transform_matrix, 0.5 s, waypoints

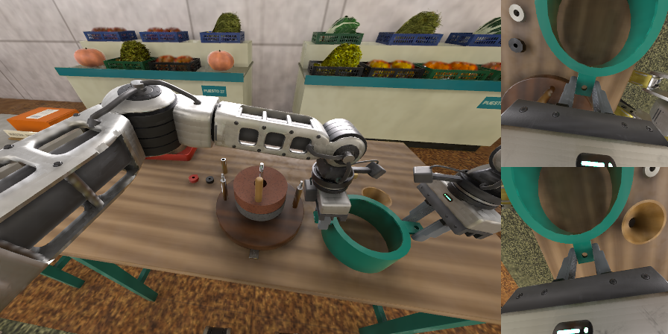R 340 -355 85, 1 14 -99, 100 -7 0, 29. L 355 -151 85, -2 -14 -99, -100 7 1, 29. Base. Head 3 41. Camera 125 5 439, 75 5 -66, 6 -100 0
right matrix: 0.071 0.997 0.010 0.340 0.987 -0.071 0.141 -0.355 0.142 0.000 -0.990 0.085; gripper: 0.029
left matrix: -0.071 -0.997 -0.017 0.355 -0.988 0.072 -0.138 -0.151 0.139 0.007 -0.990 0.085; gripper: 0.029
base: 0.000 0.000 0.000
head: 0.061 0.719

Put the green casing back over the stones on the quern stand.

right matrix: 0.073 0.997 0.010 0.355 0.987 -0.074 0.141 -0.311 0.141 0.000 -0.990 0.210; gripper: 0.000
left matrix: -0.070 -0.997 -0.017 0.370 -0.988 0.072 -0.139 -0.107 0.140 0.007 -0.990 0.211; gripper: 0.019
